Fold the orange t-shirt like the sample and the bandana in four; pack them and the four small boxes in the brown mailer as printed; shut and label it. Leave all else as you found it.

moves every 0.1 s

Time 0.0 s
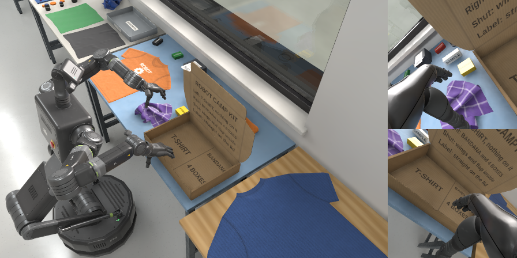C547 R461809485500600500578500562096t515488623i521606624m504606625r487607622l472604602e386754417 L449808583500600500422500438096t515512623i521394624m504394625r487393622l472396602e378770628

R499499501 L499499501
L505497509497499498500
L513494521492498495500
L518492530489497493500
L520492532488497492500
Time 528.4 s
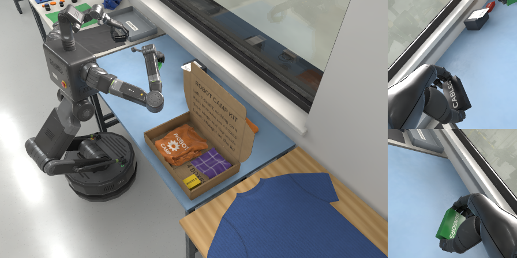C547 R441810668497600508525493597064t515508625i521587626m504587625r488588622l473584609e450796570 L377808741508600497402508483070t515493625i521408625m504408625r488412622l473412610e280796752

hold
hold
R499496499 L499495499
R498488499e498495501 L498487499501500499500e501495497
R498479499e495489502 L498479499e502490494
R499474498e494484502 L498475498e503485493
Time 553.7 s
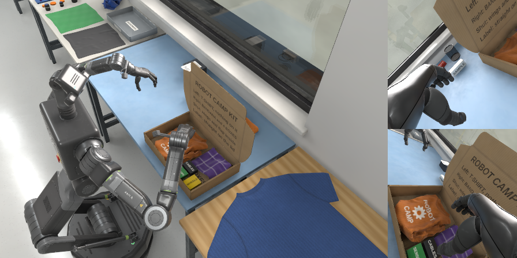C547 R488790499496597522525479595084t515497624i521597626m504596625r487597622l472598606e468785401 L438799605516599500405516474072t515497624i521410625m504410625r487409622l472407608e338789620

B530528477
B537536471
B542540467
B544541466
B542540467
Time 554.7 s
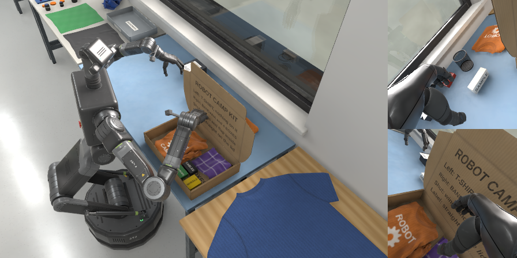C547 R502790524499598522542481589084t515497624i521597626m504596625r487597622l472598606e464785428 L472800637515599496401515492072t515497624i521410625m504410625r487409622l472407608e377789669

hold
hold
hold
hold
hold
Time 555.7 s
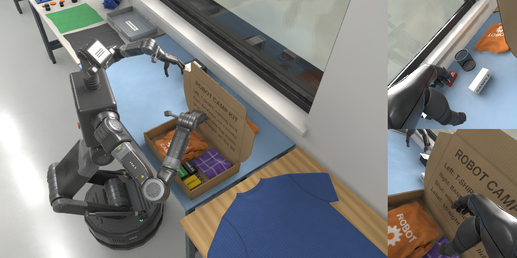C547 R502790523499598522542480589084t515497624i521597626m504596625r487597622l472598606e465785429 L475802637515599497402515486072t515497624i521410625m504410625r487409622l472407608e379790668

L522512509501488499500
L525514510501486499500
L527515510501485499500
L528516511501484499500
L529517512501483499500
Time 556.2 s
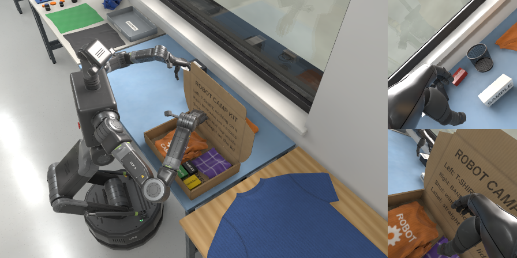C547 R502790523499598522542480589084t515497624i521597626m504596625r487597622l472598606e465785429 L489810643516599503410516460072t515497624i521410625m504410625r487409622l472407608e391797663

L529517512501483499500
L529516511501484499500
L526514510501486499500
L523513509501487499500
L518510507501489499500
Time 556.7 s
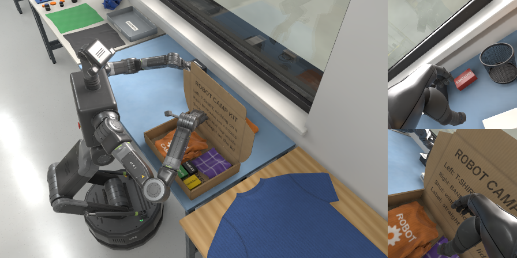C547 R502790523499598522542480589084t515497624i521597626m504596625r487597622l472598606e465785429 L504819649516598508424517438072t515497624i521410625m504410625r487409622l472407608e405802655

L512507505501493499500
L505502503500496499500
hold
L499499500
hold
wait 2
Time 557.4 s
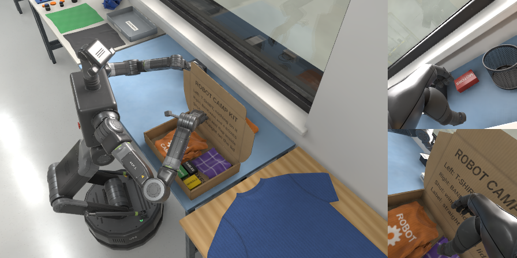C547 R502790523499598522542480589084t515497624i521597626m504596625r487597622l472598606e465785429 L506820650516598509427518434072t515497624i521410625m504410625r487409622l472407608e409803652

L502503500
L505508501
L509513502501500499500
L512516503
L515519504501499499500
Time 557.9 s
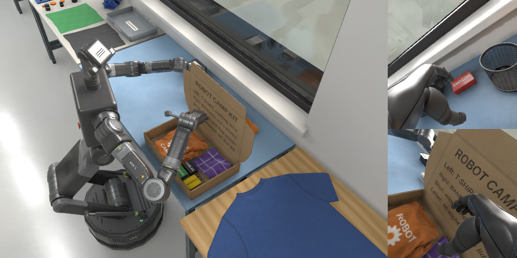C547 R502790523499598522542480589084t515497624i521597626m504596625r487597622l472598606e465785429 L510826651517598510427519434072t515497624i521410625m504410625r487409622l472407608e410804650

L517519506501499498500e509502493
L517518509501499498500
L517515511r500501500l500501500
L518513515
L519511517499499501500t500498500i500501500
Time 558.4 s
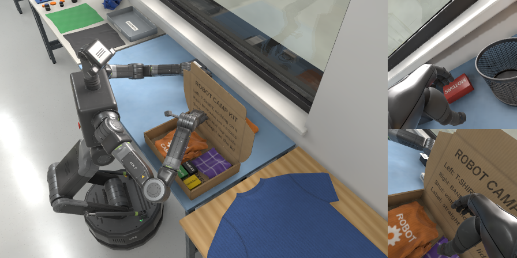C547 R502790523499598522542480589084t515497624i521597626m504596625r487597622l472598606e465785429 L520835656518598511429521433072t515497624i521410625m504410625r487409622l472408608e416805646

L517510517498499502500t500499500m500501500
L514509514497500503500m499500500r500501500l500501501
L509509511496500504500t500499500i500501500m500501500
L505507507495500505500r500502500
L502506503495500505500t500495500i500503500m500501500r500501500
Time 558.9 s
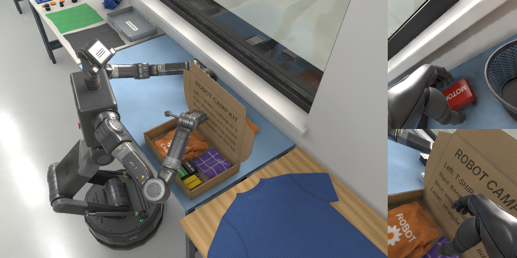C547 R502790523499598522542480589084t515497624i521597626m504596625r487597622l472598606e465785429 L527841663510599505428511432070t515496624i521411625m504411625r488410622l472409609e425800641

L501503501497500503500t500499500i500501500m500501500
L499501501498500501500
hold
L498499500500500500500
L499499500
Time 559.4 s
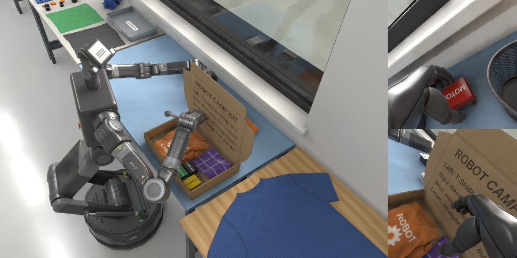C547 R502790523499598522542480589084t515497624i521597626m504596625r487597622l472598606e465785429 L527842663507600501427506431067t515494624i521412625m504411625r488411622l472409609e426799640

Lt500497500i500503500m500503500r500503500l500503501
Lt500495500i500505500m500505500r500505500l500505500
Lt500495500i500505500m500505500r500505500l500504500
Li500501500m500501500l500503500
Lt500492500i500504500m500502500r500502500l500501500
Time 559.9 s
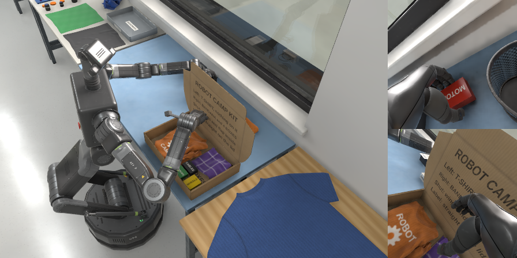C547 R502790523499598522542480589084t515497624i521597626m504596625r487597622l472598606e465785429 L527842663507600501428506431058t515489624i521417625m504416625r488416622l473415609e427799640

Lt500499500i500501500m500501500
Lt500494500i500504500m500503500r500506500l500506500
Lt500498500i500504500m500505500r500505500l500504500
Lt500496500i500505500m500510500r500505500l500508500
Lt500501500i500505500m500505500r500505500l500504500
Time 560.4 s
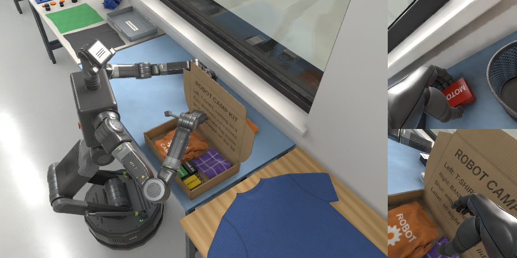C547 R502790523499598522542480589084t515497624i521597626m504596625r487597622l472598606e465785429 L527842663507600501428506431047t515485625i521422625m504423626r488422622l473423609e427799640

Lt500499500i500501500m500500499r500506500l500504500
Lt500491499i500502500m500500499r500504500
Lt501483498i500504499m500503499r500501500
Lt501481497i500508499m500504499r500504499
Lt500483497i500509498
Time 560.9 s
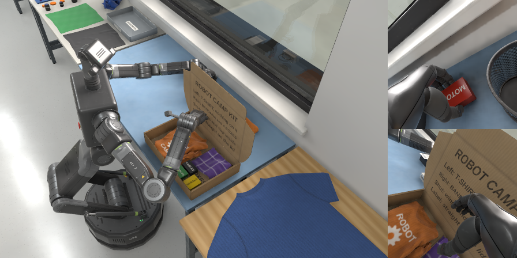C547 R502790523499598522542480589084t515497624i521597626m504596625r487597622l472598606e465785429 L527842663507600501427506431045t516483624i521422625m504423625r487424622l473425609e427799640

Lt500483497i500511498m500506499l500502500
hold
Li500510499
Lt499483497
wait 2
L494495497
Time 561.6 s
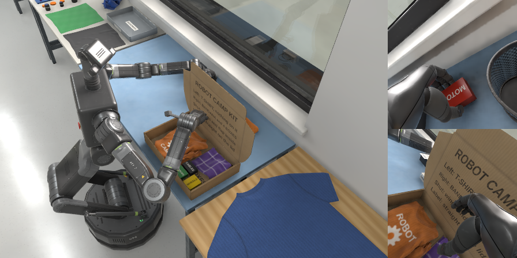C547 R502790523499598522542480589084t515497624i521597626m504596625r487597622l472598606e465785429 L527842662507600501427506431045t516483625i521423625m504424625r487424622l473426609e427799640

L489490493
L483484489
L478480485
L474476483e482501515
L472474483
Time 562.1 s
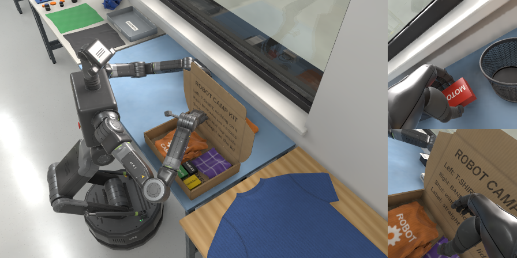C547 R502790523499598522542480589084t515497624i521597626m504596625r487597622l472598606e465785429 L517833655508600502428507431045t516484625i521423625m504424625r487424622l473426609e418801646

L470473484500502501500
L469474485500504501500
L466474490499506500500
L463475495499507500500
L461476497499508501500
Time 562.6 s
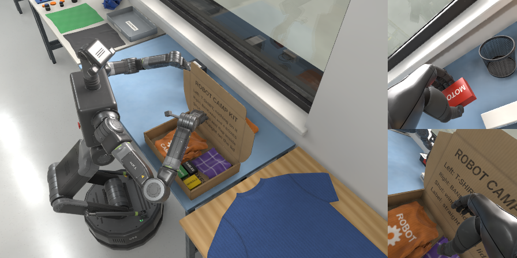C547 R502790523499598522542480589084t515497624i521597626m504596625r487597622l472598606e465785429 L499820649508600501422507438045t516484625i521423625m504424625r487424622l473426609e406801655

L462476495500508501500t498482496
L464478490500509501500e475491517
L467480485499509501500
L468482480499510501500
L469483477500510500500
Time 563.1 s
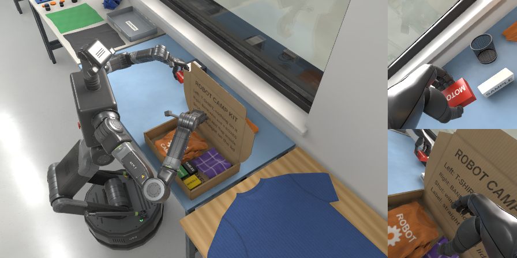C547 R502790523499598522542480589084t515497624i521597626m504596625r487597622l472598606e465785429 L481809641508600500412507452045t515484624i521424625m504424625r487424622l473426609e393798662

L470486478500509500500
L473488480499508501500
L478491483499507501500
L484494488500505500500
L491497494
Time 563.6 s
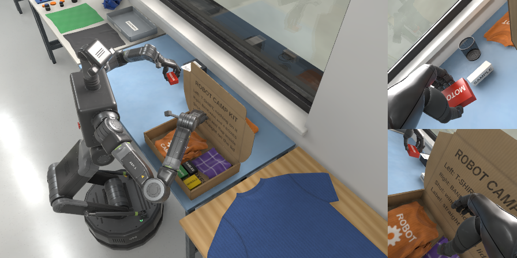C547 R502790523499598522542480589084t515497624i521597626m504596625r487597622l472598606e465785429 L469805633508600499407507463045t515484624i521424625m504424625r487424622l473426609e387796665

hold
hold
hold
hold
hold
B495494504
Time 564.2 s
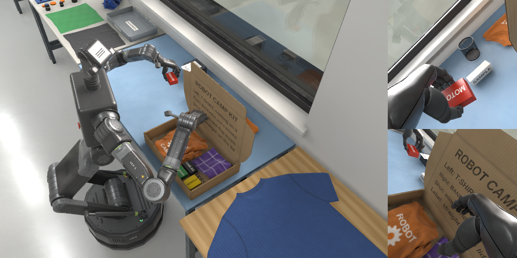C547 R502790523499598522542480589084t515497624i521597626m504596625r487597622l472598606e465785429 L469805632507600499407506463045t515484624i521424625m504424625r487424622l473426609e386796665

B487484511
L498497497500500500500 B477473518
B470464524
B465457528
L500499498 B463454530
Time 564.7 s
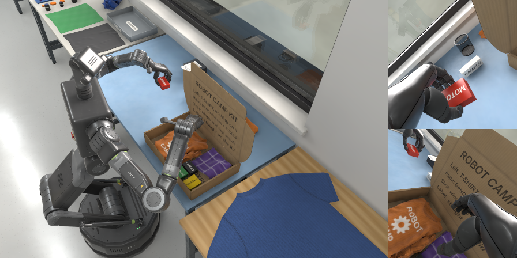C547 R496790512498598522535480592084t515497624i521597626m504596625r487597622l472598606e466785415 L456805619508600499410506456045t515484624i521424625m504424625r487424622l473426609e371796646

B463454530
B467458528
Lt500482497r501504499 B472464524
B478473518
B487485511
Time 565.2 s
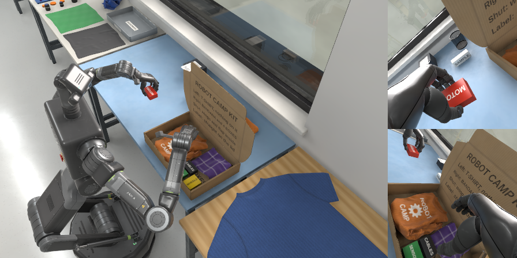C547 R491790496496597522526480594084t515497624i521597626m504596625r487597622l472598606e470785399 L441805599507600500415507448045t515484624i521424625m504424625r488424622l473426609e353796618

B495493504
B498491501
B496480503
B493467505
B491456507
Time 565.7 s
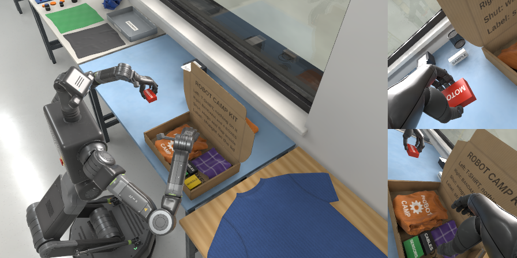C547 R493790492496598521524481595084t515497624i521597626m504596625r487597622l472598606e474785390 L441806594507600499416506446045t515484624i521424625m504424625r488424622l473426609e354796608

B489448508
L500498498 B488443509
B488442509
B488443509
B489447508
